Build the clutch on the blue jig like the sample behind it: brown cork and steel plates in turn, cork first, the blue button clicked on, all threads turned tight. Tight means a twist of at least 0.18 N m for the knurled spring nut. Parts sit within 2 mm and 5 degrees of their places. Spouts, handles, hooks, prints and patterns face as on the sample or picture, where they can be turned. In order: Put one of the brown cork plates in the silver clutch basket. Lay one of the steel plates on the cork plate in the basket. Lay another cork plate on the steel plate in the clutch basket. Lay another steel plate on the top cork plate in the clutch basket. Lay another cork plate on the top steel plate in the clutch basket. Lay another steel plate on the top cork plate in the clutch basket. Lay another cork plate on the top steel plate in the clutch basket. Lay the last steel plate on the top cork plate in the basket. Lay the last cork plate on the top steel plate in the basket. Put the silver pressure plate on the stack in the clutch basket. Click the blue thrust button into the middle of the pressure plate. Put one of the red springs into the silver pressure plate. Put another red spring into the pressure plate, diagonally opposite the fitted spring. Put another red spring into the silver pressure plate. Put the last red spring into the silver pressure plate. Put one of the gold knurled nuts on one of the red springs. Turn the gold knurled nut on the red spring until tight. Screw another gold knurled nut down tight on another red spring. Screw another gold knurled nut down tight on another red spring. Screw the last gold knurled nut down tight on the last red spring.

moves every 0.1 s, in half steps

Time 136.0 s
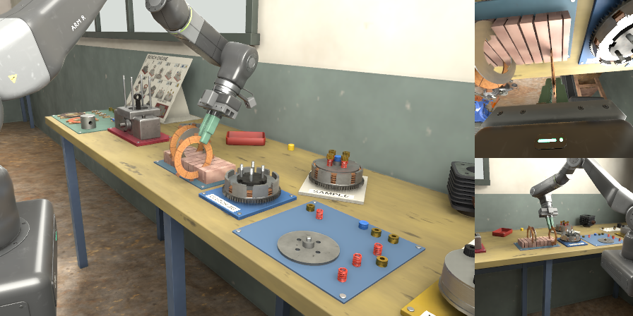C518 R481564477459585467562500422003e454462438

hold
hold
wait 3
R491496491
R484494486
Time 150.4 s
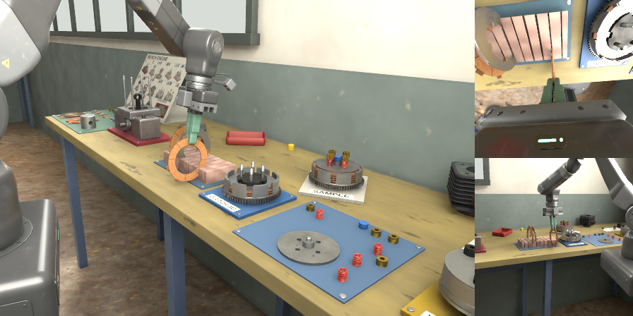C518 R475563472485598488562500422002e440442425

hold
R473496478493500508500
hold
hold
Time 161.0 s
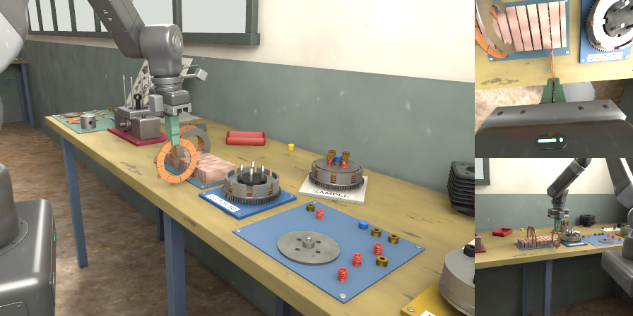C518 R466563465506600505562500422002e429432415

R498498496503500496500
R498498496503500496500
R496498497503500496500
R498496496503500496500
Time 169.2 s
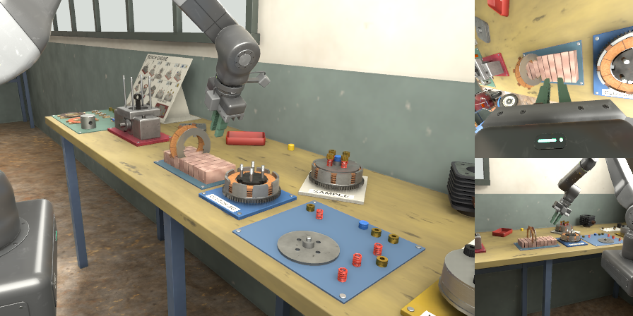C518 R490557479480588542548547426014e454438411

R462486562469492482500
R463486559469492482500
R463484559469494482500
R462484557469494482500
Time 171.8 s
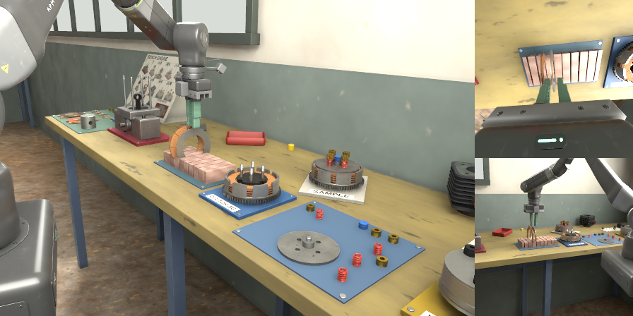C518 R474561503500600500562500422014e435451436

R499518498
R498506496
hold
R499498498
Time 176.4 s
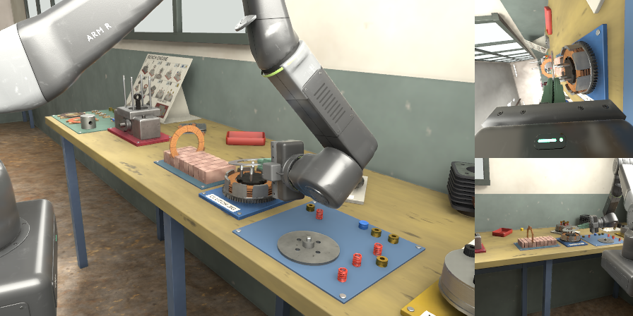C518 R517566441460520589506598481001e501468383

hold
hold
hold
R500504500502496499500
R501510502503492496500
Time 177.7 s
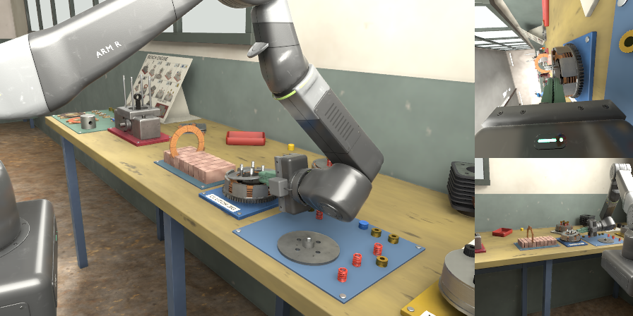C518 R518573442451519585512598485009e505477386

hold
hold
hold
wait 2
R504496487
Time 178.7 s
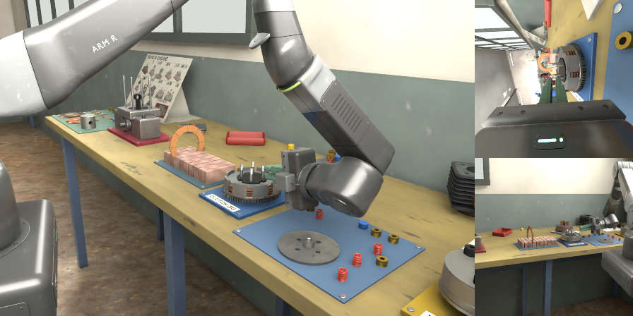C518 R520568438451520585513598484006e504474382

R469444536481498489500
R455458557474498484500
R450482566470498481500
R449492568469496480500
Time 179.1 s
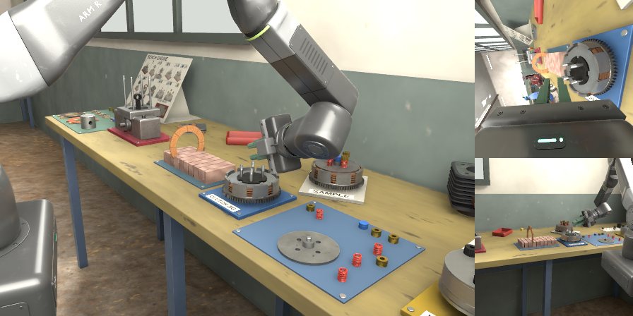C518 R511561450454542578525591466014e491458390

R448492566469496480500
R450492566469498480500
R450492566469498478500
R450492566467498479500
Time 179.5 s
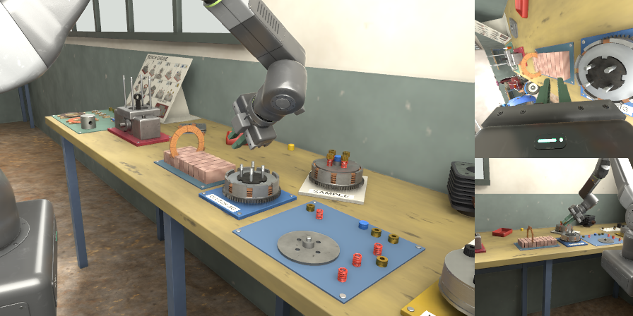C518 R500560464461566564539575447014e475446401

R449490564468498480500
R451490563469496480500
R451490563469496480500
R451488563469498480500
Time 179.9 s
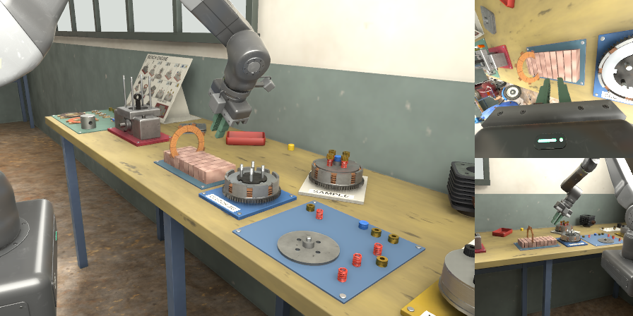C518 R490558478471584546550554433014e458440411

R451488563469498480500
R452486560469498480500
R453486562469498480500
R452486560469498480500
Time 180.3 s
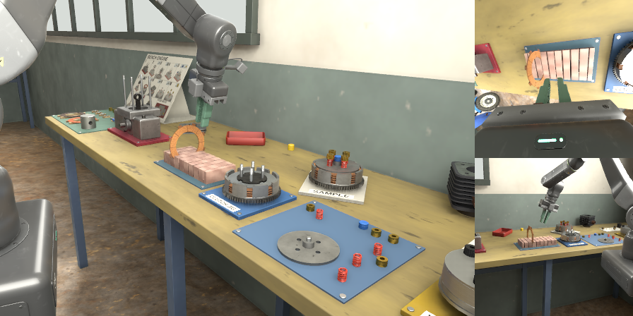C518 R479555492484596524558529424014e444440420

R452486560469498480500
R454488559469498480500
R458492555470498481500
R472510537480498488500
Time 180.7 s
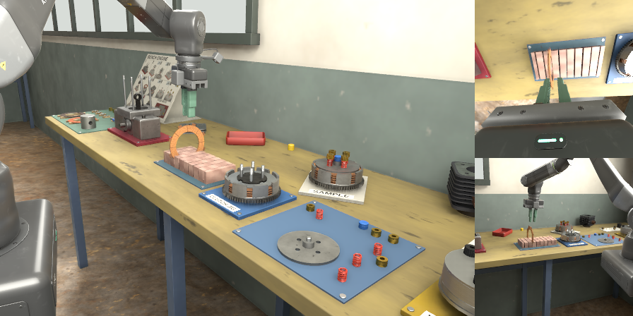C518 R471553504497600504562505421014e433446432

R484526517490500494500
R495520503
hold
hold
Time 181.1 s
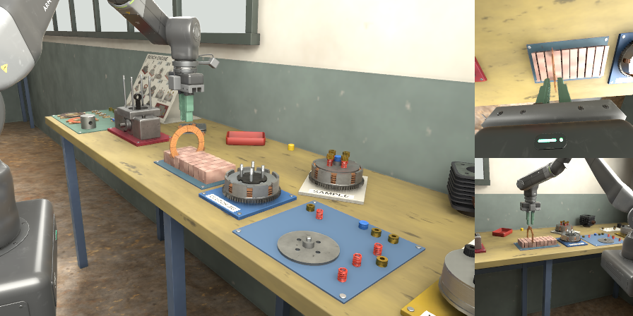C518 R469557506500600500562500421014e432450436

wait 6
R500498496
hold
hold
hold
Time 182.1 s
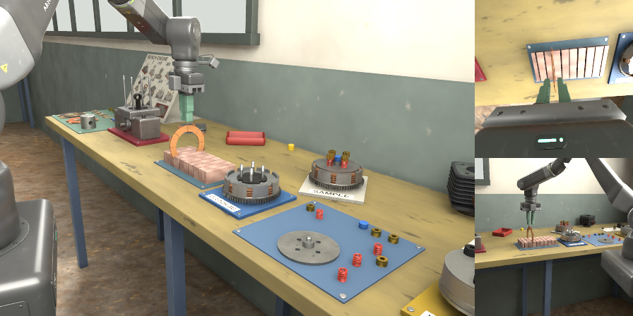C518 R469557506500600500562500421014e432450436

R499510498
R498522496
R498528496
R498524496
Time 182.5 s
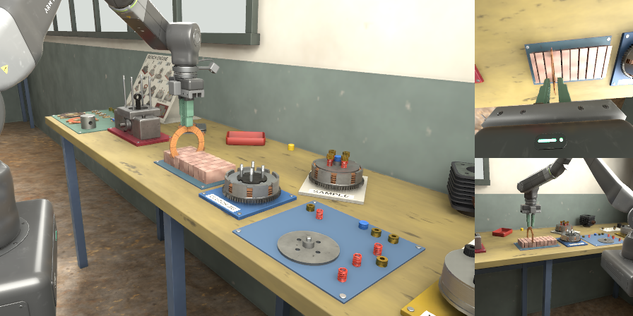C518 R469561506500600500562500421014e432451437

R499514498
R501504497
hold
hold
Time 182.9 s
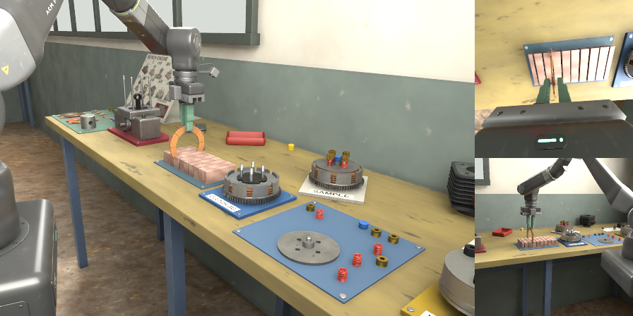C518 R469564506500600500562500421014e433452438

R499498498499498498486
hold
R497498499500500500500
R500498496
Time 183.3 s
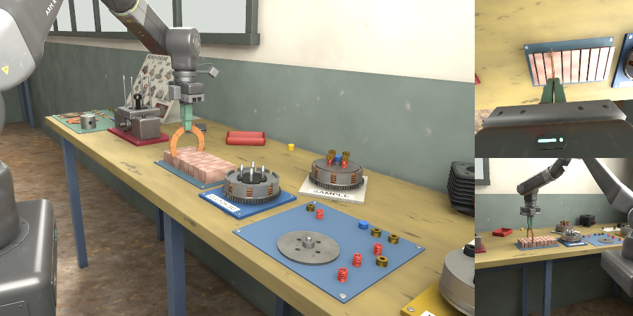C518 R469564506500600500562500422002e433452438

hold
hold
R498490496
R498484496
R498482496
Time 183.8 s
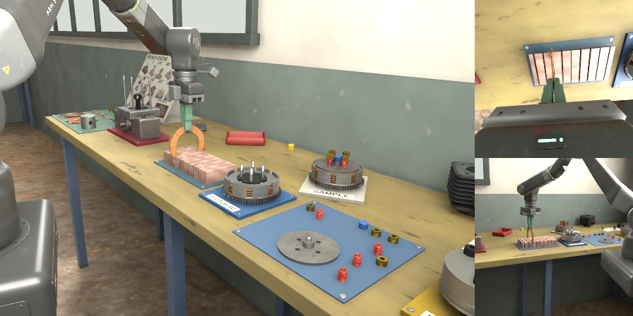C518 R469564506500600500562500422002e432452438

hold
hold
R491488491
R484494486
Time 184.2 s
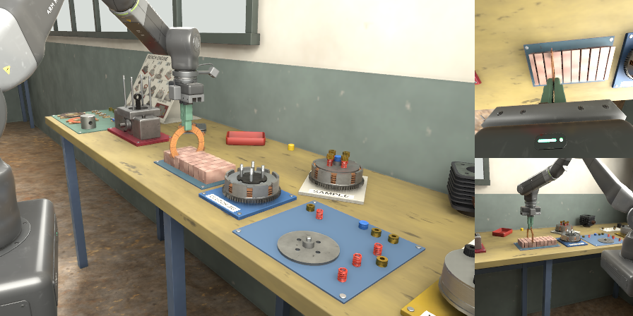C518 R469564506500600500562500422002e432452438

R479496481498500501500
R476496479496500502500
hold
R478496478
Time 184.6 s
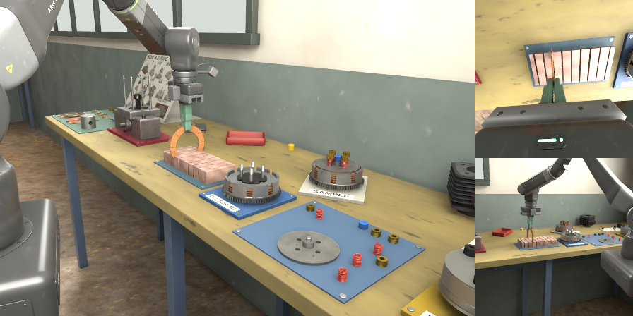C518 R468564506501600501562501421002e432450437

hold
hold
hold
R476496479
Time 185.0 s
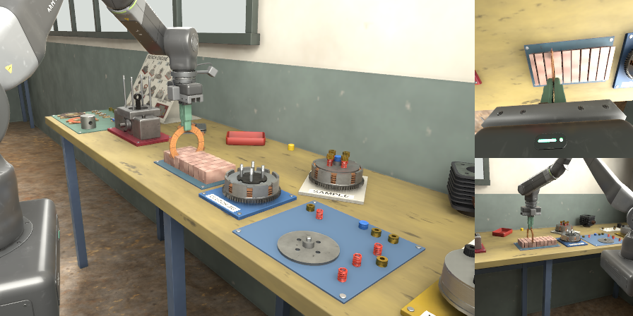C518 R468564506502600502562501421002e431450437

hold
hold
R476496479494500505500
hold
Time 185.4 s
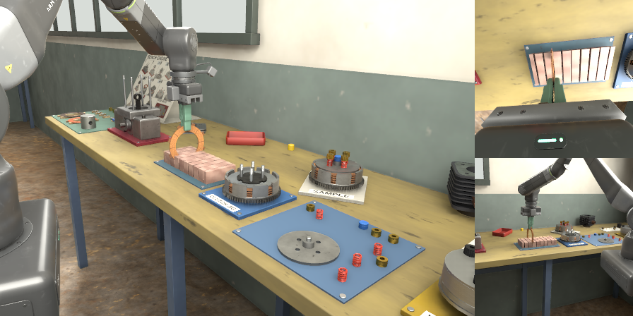C518 R468564506502600502562501421002e431450437

R476496479494498505500
hold
R476496479494500505500
hold
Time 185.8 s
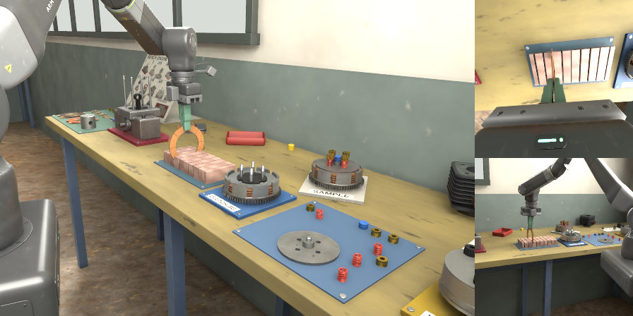C518 R468564506503600503562501421002e431449436

R476496479
R476496479494500505500
hold
R476496479
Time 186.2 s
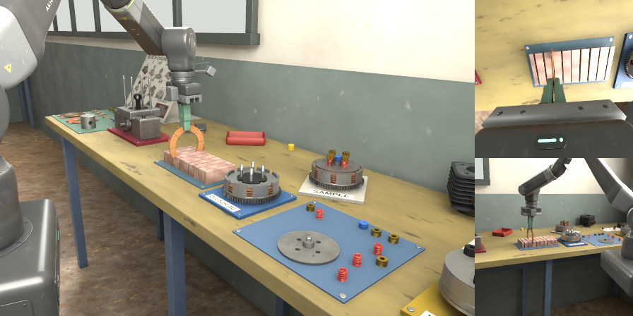C518 R468564505503600503562501421002e431449436

hold
hold
R476496479494498505500
hold
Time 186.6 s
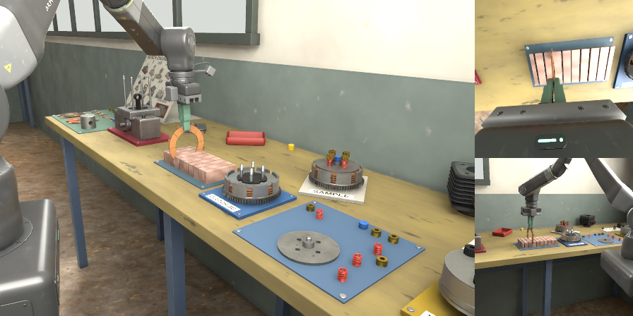C518 R468563505504600504562501422002e430449436

R475496477496500504500
hold
hold
R475496477493500504500
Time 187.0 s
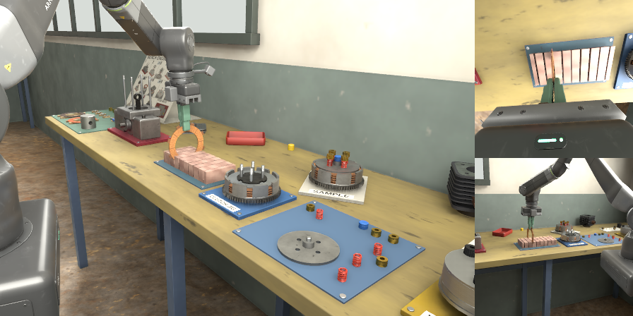C518 R468563505504600505562501421002e430448435

hold
hold
R475496477494498505500
hold
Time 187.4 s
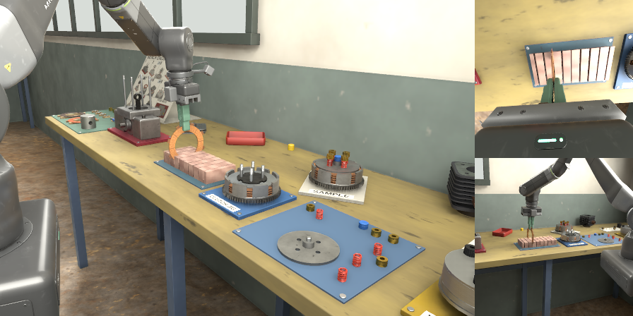C518 R468563505505600505562501422002e430448435

R475496477494500505500
hold
R475496477493500504500
hold
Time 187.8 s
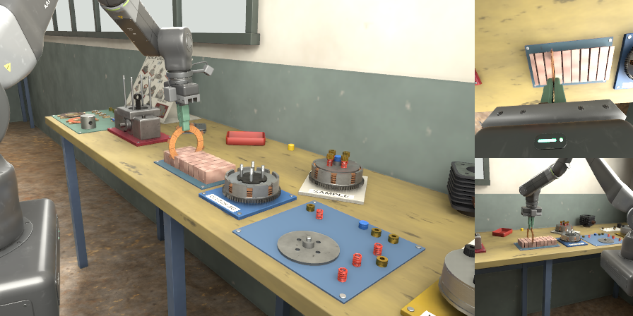C518 R467563505506600505562500421002e429448435

hold
R473498478496500504500
hold
hold
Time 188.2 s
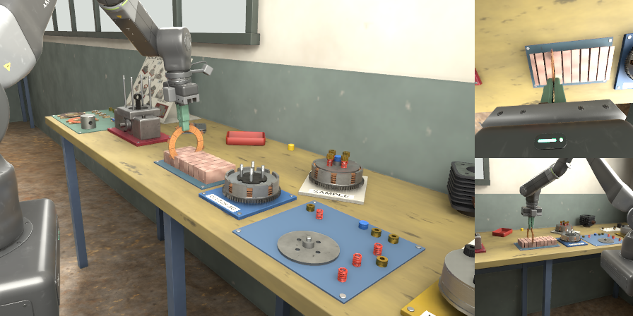C518 R467563505507600506562501421002e429447435

R475498477
hold
hold
hold
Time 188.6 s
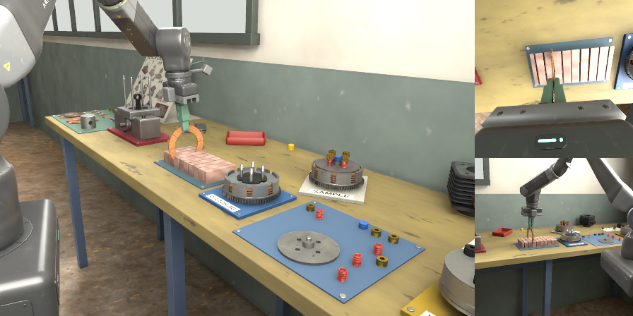C518 R467563505507600507562501421002e429447435

hold
R475498477
R475498477492498506500
hold
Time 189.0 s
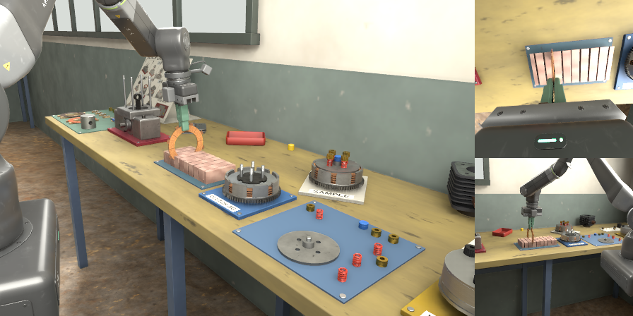C518 R467563505508599507562501422002e429447434

R475498477492500506500
hold
hold
R475498477492500506500
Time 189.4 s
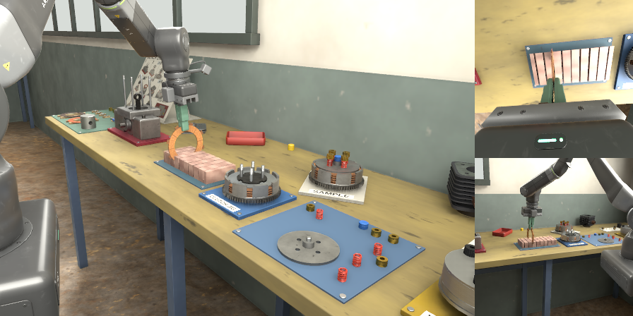C518 R467563505508599507562501421002e429447434

hold
hold
R475498477494500505500
hold
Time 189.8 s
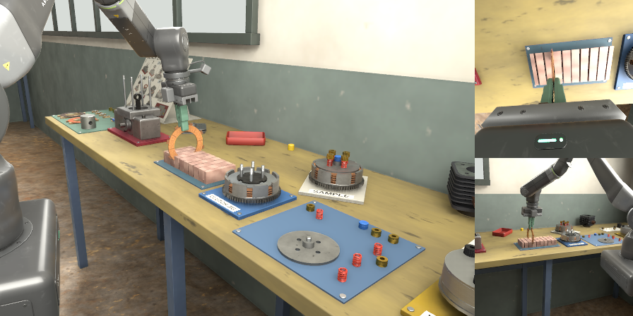C518 R467563505509599508562501421002e428447434

hold
R475498477
hold
R475498477
